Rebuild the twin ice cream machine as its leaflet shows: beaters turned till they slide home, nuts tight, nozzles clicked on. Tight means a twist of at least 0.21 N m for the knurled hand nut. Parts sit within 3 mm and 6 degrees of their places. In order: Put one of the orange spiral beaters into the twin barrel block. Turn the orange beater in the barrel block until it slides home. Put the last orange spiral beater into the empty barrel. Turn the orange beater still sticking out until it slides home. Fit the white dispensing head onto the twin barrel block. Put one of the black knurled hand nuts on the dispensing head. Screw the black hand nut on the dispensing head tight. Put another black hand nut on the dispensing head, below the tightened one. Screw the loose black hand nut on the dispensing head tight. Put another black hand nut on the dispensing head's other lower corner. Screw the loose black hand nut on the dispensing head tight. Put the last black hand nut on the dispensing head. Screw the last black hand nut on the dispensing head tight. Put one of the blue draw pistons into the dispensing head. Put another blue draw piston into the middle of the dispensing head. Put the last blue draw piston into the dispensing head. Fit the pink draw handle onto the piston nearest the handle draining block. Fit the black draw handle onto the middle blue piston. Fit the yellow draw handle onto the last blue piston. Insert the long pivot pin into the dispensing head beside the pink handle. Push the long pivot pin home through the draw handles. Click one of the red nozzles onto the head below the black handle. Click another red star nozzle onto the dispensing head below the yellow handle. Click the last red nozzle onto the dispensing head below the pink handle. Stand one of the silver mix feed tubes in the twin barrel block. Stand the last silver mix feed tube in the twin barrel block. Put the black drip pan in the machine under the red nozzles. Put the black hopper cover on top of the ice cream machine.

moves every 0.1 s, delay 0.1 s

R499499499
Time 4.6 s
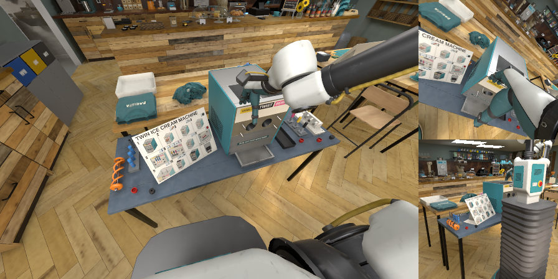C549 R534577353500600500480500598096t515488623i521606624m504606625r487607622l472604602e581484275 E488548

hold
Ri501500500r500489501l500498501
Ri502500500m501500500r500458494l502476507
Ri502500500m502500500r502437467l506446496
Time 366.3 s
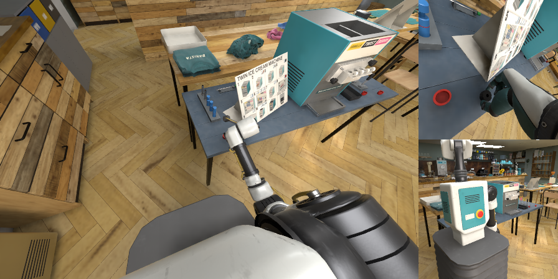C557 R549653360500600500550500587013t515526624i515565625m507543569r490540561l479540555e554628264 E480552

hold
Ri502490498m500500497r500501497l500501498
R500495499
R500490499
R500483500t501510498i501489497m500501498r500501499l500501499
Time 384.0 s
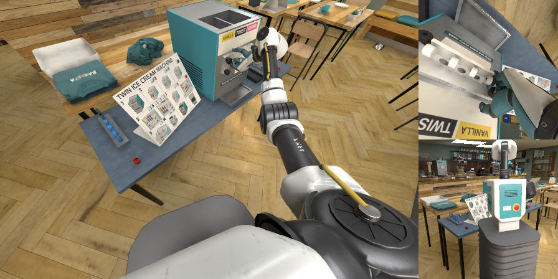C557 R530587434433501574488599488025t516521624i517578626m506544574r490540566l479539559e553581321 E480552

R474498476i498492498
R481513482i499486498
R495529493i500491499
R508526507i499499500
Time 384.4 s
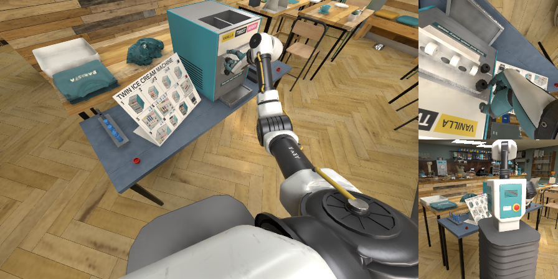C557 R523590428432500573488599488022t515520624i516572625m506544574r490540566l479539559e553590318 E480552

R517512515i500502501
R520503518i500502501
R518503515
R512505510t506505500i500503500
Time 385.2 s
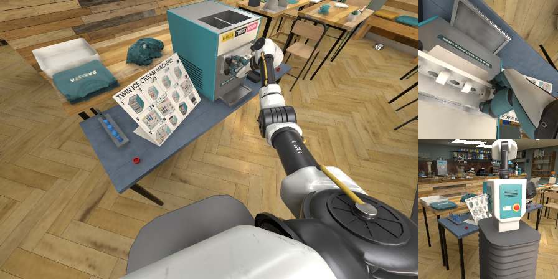C557 R531596435432500573487598488021t516521624i516571625m506544574r490540566l479539559e553581322 E480552

R499483499i499505500
R500468501
R496465496i499501500
R488478487i500498500
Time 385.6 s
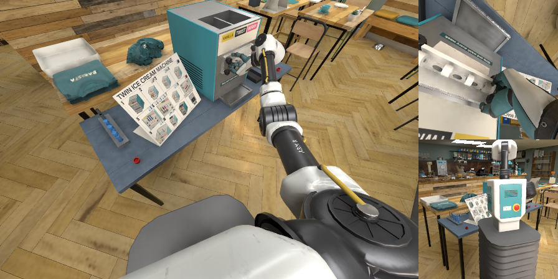C557 R531589435432500573487598488024t515521624i515576625m506544574r490540566l479539559e553578323 E480552

R481490481i500496500
R476492477i499491499
R480504480i499486499
R489524488i500486499
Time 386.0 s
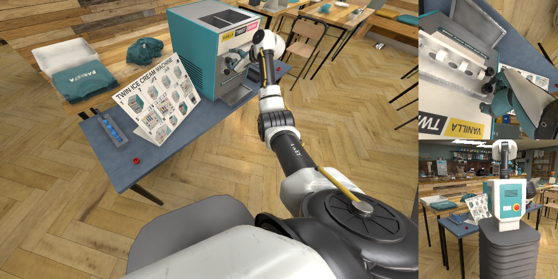C557 R524585429432500573488599488025t515521624i515577626m506544574r490540566l479539559e553588318 E480552

R502531501i499498500
R512520511i499502500
R519506517i500503500
R520502517i500502500
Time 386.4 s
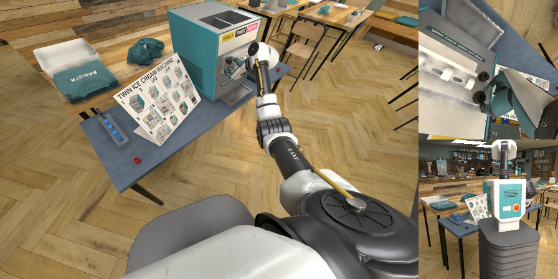C557 R525595431432500573487598488024t510518624i515572625m506544574r490540566l479539559e553587320 E480552

R518489514t507504500
R510474509t506505500i501504501
R498467499t502502500i500502500
R487477487t499500500
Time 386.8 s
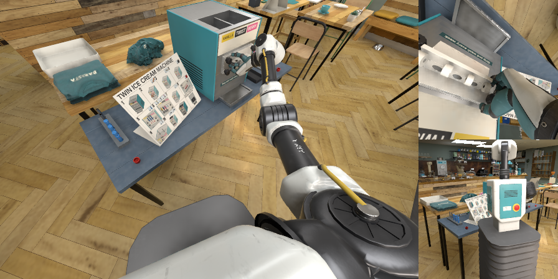C557 R531589436432500573487598488023t516521624i515573626m506544574r490540566l479539559e553578323 E480552

R480489480
R474493476t499499500i499496499
R478504478i498489499
R488523487i499487499
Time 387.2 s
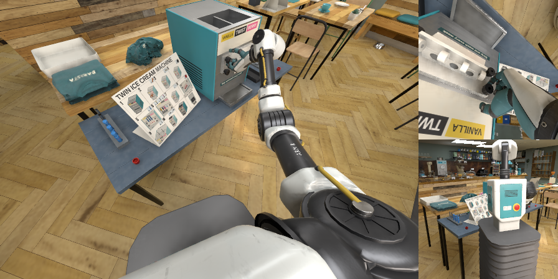C557 R524586429432500573488599488025t515521624i516578625m506544574r490540566l479539559e552588318 E480552

R502532501i499496500
R513520512i499500500
R519506517i500502500
R520501517
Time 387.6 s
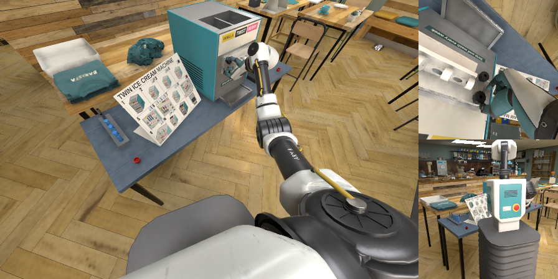C557 R525595431432500573487598488025t510518624i515572625m506544574r490540566l479539559e553587320 E480552

R518490514t507504500
R511474510t505505500i500505501
R498467499t501502500
R487476487t499500500i500501500
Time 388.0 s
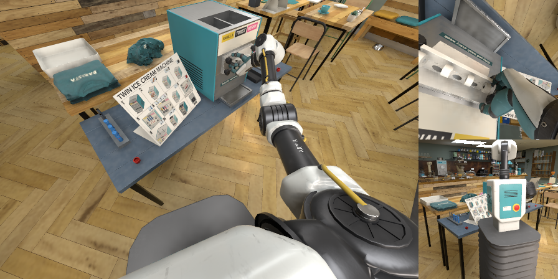C557 R531589436432500573487598488023t516521624i515574625m506544574r490540566l479539559e552578323 E480552

R480490479i500499500
R474493476i498496499
R477504478i497489499
R487522487i499487499
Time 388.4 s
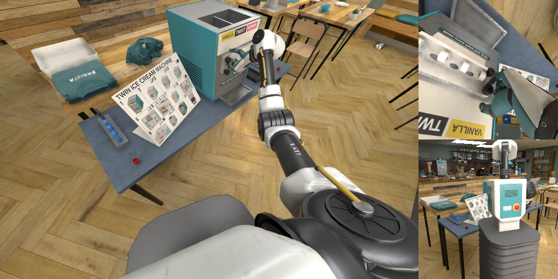C557 R524586429432500573488599488025t515521624i515578626m506544574r490540566l479539559e552587318 E480552

R502531500i500496500
R513520512i500501500
R520506518
R520502517
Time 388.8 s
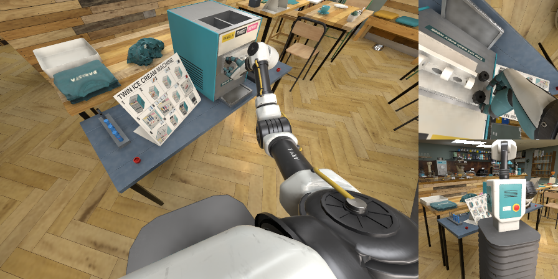C557 R525595431432500573487598488025t510518624i515572625m506544574r490540566l479539559e553586320 E480552

R517490514t506504500
R511475509t505504500i501504501
R498468499t501501500
R487477487i500501500
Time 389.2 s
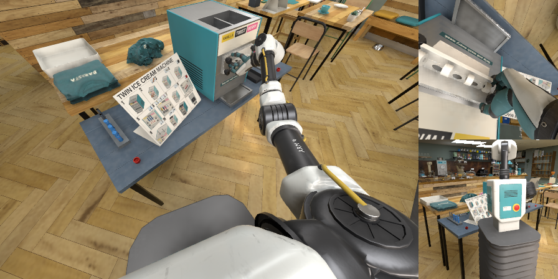C557 R531589436432500573487598488023t516521624i515573625m506544574r490540566l479539559e552577323 E480552

R480489479
R474492476i497497499
R477504479i496489499
R487522487i498487499
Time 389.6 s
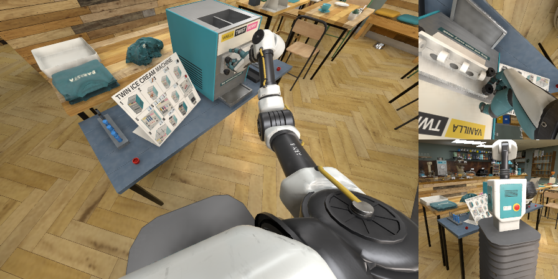C557 R523586429432500573488599488025t516521624i515578626m506544574r490540566l479539559e552587318 E480552

R502531500i500496500
R513519512i501500500
R519506518i501502500
R520503517t503501500
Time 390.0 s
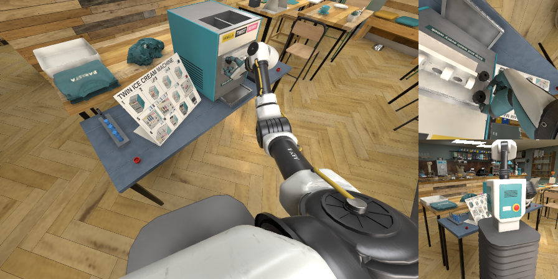C557 R525595431432500573487598488025t510518624i515572625m506544574r490540566l479539559e552586320 E480552

R516498511t506504500
R508492503t505504500i501505501
R495487494t501501500i500506501
R489488487501500499500i500502500
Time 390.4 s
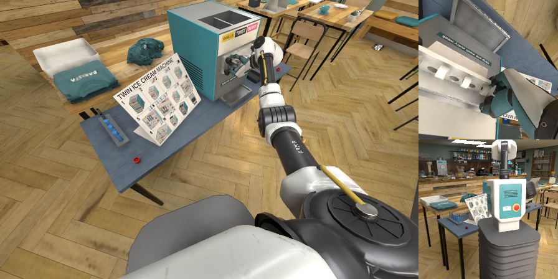C557 R529593435432500573487598488023t516521624i516573625m506544574r490540566l479539559e553582322 E480552

R489493488509500490500t499500500
R494496493520500479500i500499500
R498498498523500476500
R499498499518500481500
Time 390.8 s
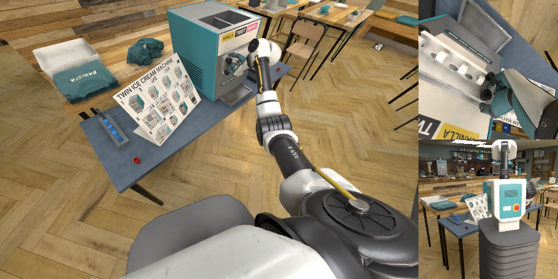C557 R527591432432500573505600504023t515520624i516574625m506544574r490540566l479539559e551592317 E480552

R500497499511500489500
hold
hold
hold
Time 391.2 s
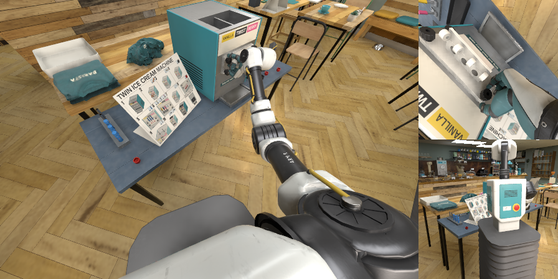C557 R527591432432500573519597517023t515520624i516574626m506544574r490540566l479539559e550595315 E480552

Rt500505500i500495500
hold
Ri500495500
Rt499504500i499497500
Rt499504500i499500500
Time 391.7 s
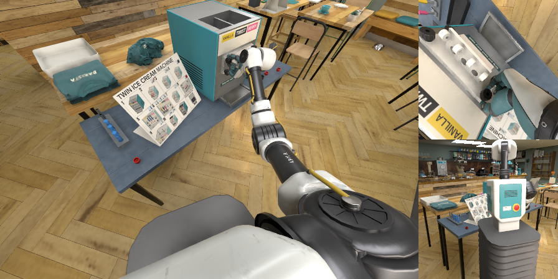C557 R527591432432500573519597517016t516525624i516570626m506544574r490540566l479539559e550595315 E480552

Rt500504500
Rt500502499i500495499
Rt501511497i502484496m500500498r500500498l500501498
Rt502516495i503479494m500500497r500500497l501500497
Rt502517495m500500497l501501497
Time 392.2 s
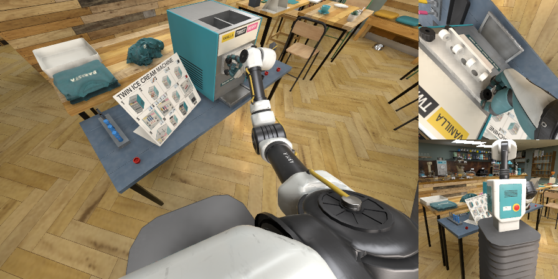C557 R527591432432500573519597517012t515528624i515568625m506544573r490540565l479539558e550595315 E480552

R500497498499500501500t502517495m500500497r500500497l501501498
R501498498495500506500i503481494m500500497r500500497l500500498
R501498498491500510500t501515496i503483495m500500497l500500498
R501498498489500512500t501514496i502485496m500500497r500500497l500500498
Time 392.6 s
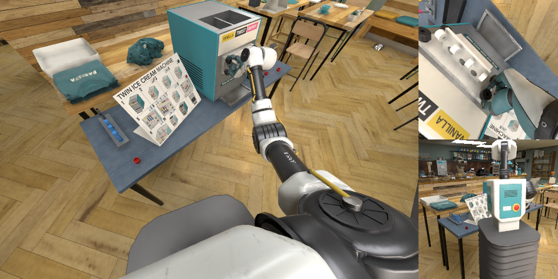C557 R527591432432500573512599511012t514529624i515567625m507544569r490540561l479540555e551593316 E480552

R501498498488500513500t503517495i502482495m500500497l500501498
R500498498488500513500t505521493i503478493m500500497r500501497l500501498
R500498497488500513500t507524492i504476491m500500497l500501498
R500498497488500513500t508527490i504473490
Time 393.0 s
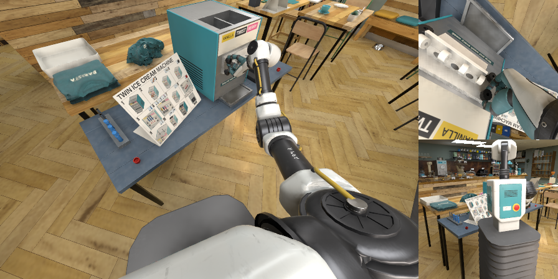C557 R527591432432500573494600495011t511529624i517566625m507544565r490541558l479541552e553588319 E480552

R500498498488499513500t509529489i503471488m500501498r499501498l500501499
R500498498487499514500
R500498498489500512500t511530488i502472488r499501499
R502498499492501509500t511529488i497471487r500501499
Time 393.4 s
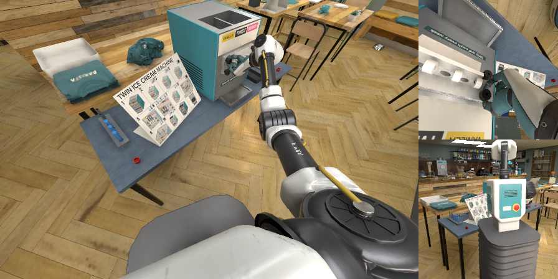C557 R527591432432500573477595479010t510530623i522565625m507545563r490542556l478542551e554582322 E480552

R501499499494500506500
R500498497495500505500t514529488i503472488
R500498497496500504500
R501498497496500504500t516530488i501472488
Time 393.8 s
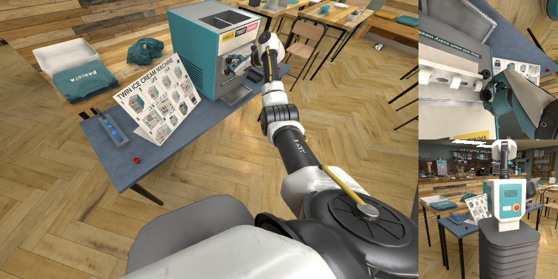C557 R526591432432500573470591472010t511530623i523565625m507545563r490543556l478542551e554579323 E480552

R502499499495500505500i497471487
R502500500492500509500
R501500498491500510500t515530488
R500499497494500507500t516530488i502472489
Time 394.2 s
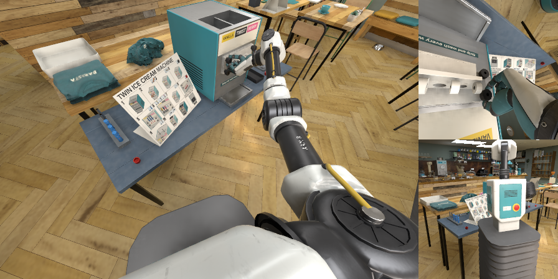C557 R527591432432500573461585464011t511529624i518565625m507545563r490543556l478542551e554573325 E480552

hold
R499497497501500499500t517531487i503474489
R499497497501500499500
hold
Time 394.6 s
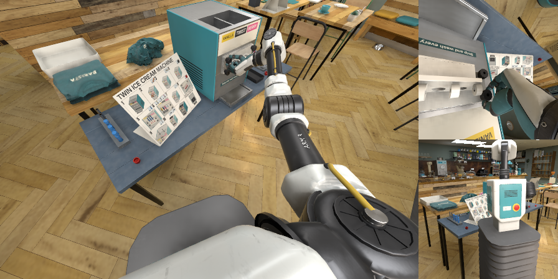C557 R527591432432500573461585464012t513528624i515566625m507545563r490543556l478542551e554573325 E480552

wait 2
Rt512524492i503480493
R499498498t504508498i500493498
Rt499499500i499501500
R499498497t500497500i499503500
Rt501495500i500505500
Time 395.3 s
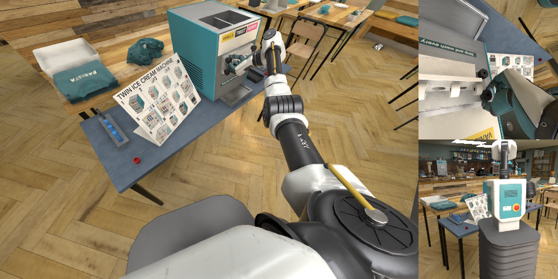C557 R527591432432499573460584464014t512527624i515567625m507545563r490543556l478542551e554573325 E480552

R500497496t503488500i500511500m500499505r500500503l501498502
R503498493t502491500i500508500m500499506r500499504l500499503
R506498490t502495500i500504500m500500506r500498507l500498506
R511498486m500500506r500499504l500499504
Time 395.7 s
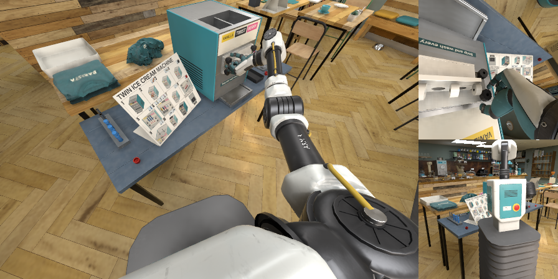C557 R528591431432500573460584463029t514517624i515577625m507544568r490542559l478541554e556576324 E480552

R515497482i500499500m500500505r500500504
R516498479r500500502l500500502
R516499479m500500502r500500502
R513498483r500500502
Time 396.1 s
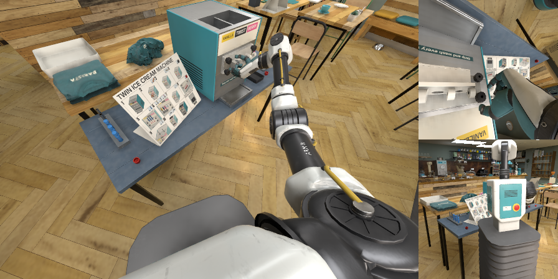C557 R533591424432500573460584463028t515517624i515576625m507544573r490541564l478539558e565584318 E480552

R509498488l501500501
R504498493r500499501
hold
Rl500500501
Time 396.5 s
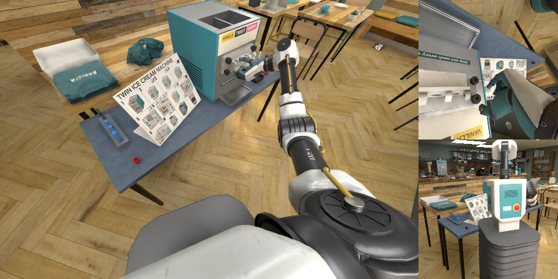C557 R537591421432500573460584463028t515517624i515576625m507544574r490540566l479539559e569586315 E480552

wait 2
Ri500502501m500500501
Rt500494502i502509502m499501512
Rt500483502i504516502m498510532
Rt500476500i505523499m499538546
